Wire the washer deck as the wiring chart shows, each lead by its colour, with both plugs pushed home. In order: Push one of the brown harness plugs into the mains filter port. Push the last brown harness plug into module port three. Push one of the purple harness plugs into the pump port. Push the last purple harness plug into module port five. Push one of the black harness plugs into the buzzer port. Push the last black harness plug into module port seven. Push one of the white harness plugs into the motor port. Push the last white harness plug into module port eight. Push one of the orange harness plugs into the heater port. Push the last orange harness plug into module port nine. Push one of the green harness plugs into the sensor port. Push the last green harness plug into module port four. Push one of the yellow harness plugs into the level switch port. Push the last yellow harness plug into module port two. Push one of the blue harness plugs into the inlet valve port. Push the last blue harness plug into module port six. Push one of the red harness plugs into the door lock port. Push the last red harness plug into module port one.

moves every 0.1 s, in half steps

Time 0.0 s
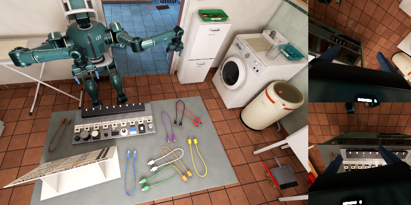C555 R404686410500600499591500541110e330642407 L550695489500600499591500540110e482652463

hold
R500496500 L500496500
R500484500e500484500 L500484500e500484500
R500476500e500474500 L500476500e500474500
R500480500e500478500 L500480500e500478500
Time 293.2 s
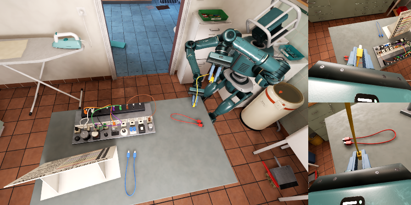C555 R587729398486552416401499516013e588687517 L581638376477572434406500533017e661621383

B508480506
B510476507
B512473507
B513471508
B514468509
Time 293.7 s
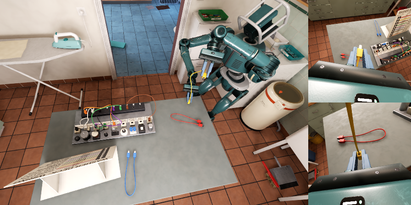C555 R579729404488552415401499514013e576687523 L574638383478572434405500531017e652621391

B515466510
B515464510
B516463511
B516462511
B517462511
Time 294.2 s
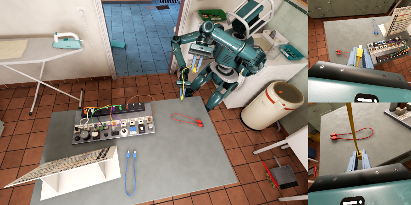C555 R567729414491552415400499510013e559687533 L562638392481572433404500527017e640621404

B516462510
B516463510
B516464510
B515466510
B514468509
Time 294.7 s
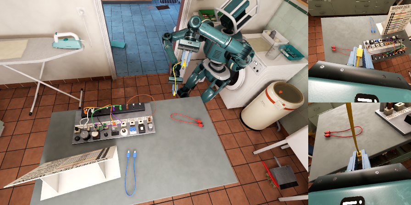C555 R552729424495552415400499506013e541687542 L548638402484572432403500523017e627621416

B513470509
B512473508
B510476507
B508480505
B507484504
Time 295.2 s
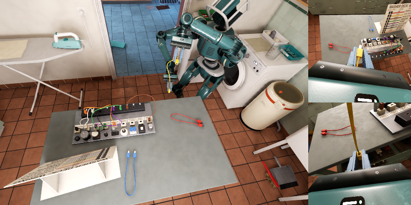C555 R543729429497552415400499503013e528687548 L540638407486572432402500521017e617621425

B505488503
B504492503
B502496502
B503497501
B508494502
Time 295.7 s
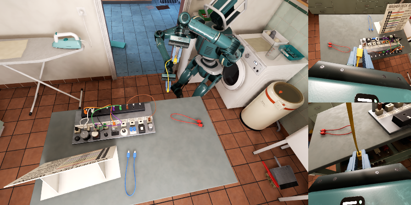C555 R540729431497552415400499502013e524687549 L537638409486572432402500520017e614621427

B516488505
B524482509
B531477511
B536472513
B541469514
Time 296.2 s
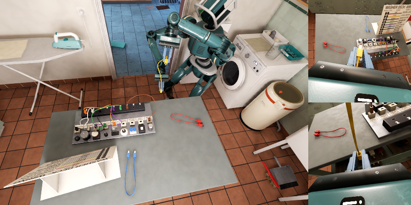C555 R524729429501552415400499499013e506687547 L522638407489572431401500516017e601621427

B544467515
B547466516
B547465517
B547465517
B545466516
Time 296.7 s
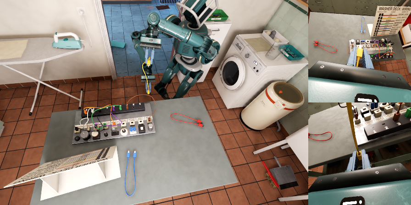C555 R499729424506552415400499492013e474687541 L498638402493572431401500510017e576621427

B542469514
B538472513
B533476511
B526480509
B519485507
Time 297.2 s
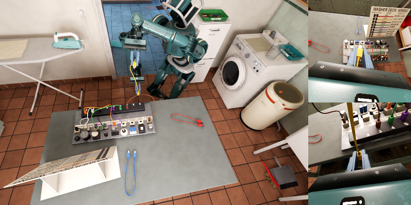C555 R481729420510552415401499488013e449687535 L481638397496572431400500506017e556621426

B511491505
hold
hold
hold
hold
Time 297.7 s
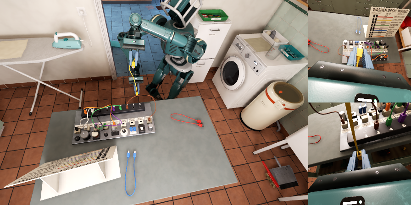C555 R480729419510552415401499488013e446687534 L480638397496572431400500505017e553621426

hold
hold
hold
R498482501 L512488493502500499500e514488502
R494460502 L530472483506502498500e528478502
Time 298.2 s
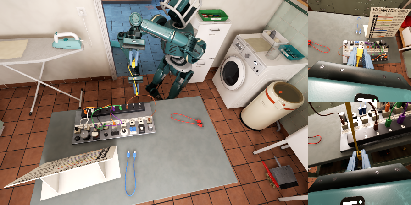C555 R479727419510552415401499488013e445686534 L481636396497572431400501505017e554621426

R488432497504500499500 L555456470513506498500e546480491
R482414486507502500500 L571448458519510499500
R477410462509502498500 L576452444524512499500
R478416439506498498500 L577464439526514501500
R485424422499496498500 L576476434520508500500
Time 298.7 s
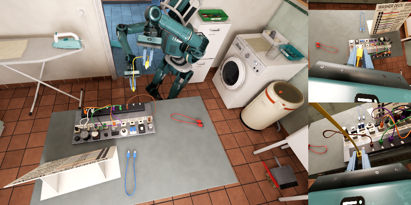C555 R474704410511556418401501487013e446666528 L500625383491584447401499516017e568618421

R493440419494494499500 L573484437513500498500
R499482438493494500500 L553510454508496497500
R502522462493496500500 L532540472503494498500
R501560482494498499500 L513566488
R500578493 L504580495
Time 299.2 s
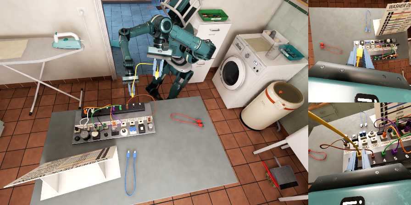C555 R474707398514552416401500483013e452669517 L511634374494587451401500513017e577622414

R501580494e509538489 L501580494502500499500
R502570489 L502568489
R505548476 L504546475
R507528465 L508528464
R505510466 L508512467
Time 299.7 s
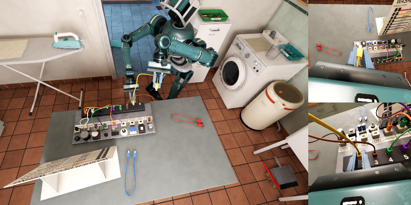C555 R475721392515552416401500483013e457678512 L512647368494588452401500513017e582629408

R505506476 L505506476
R502502489 L501500487
hold
hold
hold
hold
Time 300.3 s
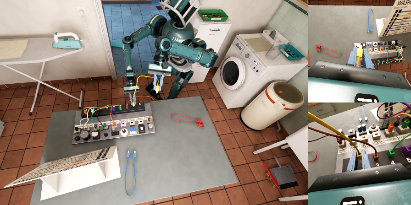C555 R475722390515552416401500483013e460680509 L512648365494587452401500513017e582630408

R499512498
R500526497
R502526499
R500520500
R500518500
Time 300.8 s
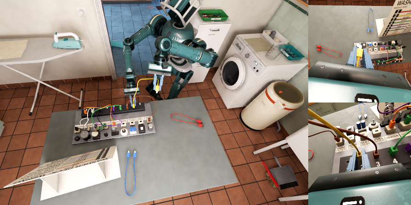C555 R475727389515552416401500483013e461683509 L512647365494587452401500513017e582630408

R500516500
hold
hold
L500502500
hold
R502508499
